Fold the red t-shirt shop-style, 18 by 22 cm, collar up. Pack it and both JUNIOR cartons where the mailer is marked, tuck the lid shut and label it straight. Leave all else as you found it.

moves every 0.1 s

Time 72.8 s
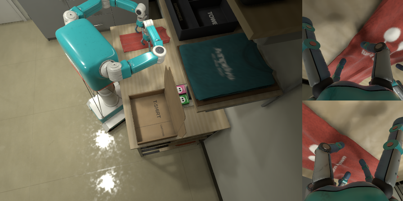C567 R495802511499600505401499484055t500466623i596500608m500534623r404500608e513747437 L483803543502600494598499518054t500534623i596500608m500466623r404500609e411742565

R495499500500509500500 L503498499501510499500
R496498501500508501500 L502498499500509499500
R497499501500506501500 L501499499500506500500
R498499500500503500500 L501499499500504500500
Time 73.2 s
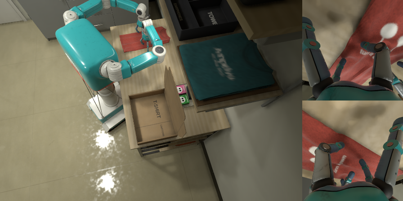C567 R493803511498600505400498496055t500466623i596500608m500534623r404500608e513747438 L484803543501600495600499504054t500534623i596500608m500466623r404500609e412742564

hold
hold
hold
R500500499 L499500499
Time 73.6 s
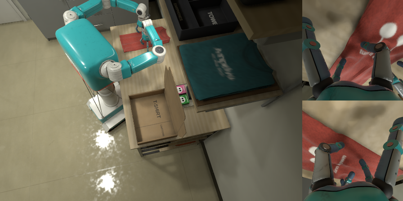C567 R493803511498600505400499496055t500466623i596500608m500534623r404500608e513747438 L484802543502600495600499503054t500534623i596500608m500466623r404500609e413742564

R500502499 L499502499
R499504499 L499504500
R499505500 L499505500
R499506500 L499505499
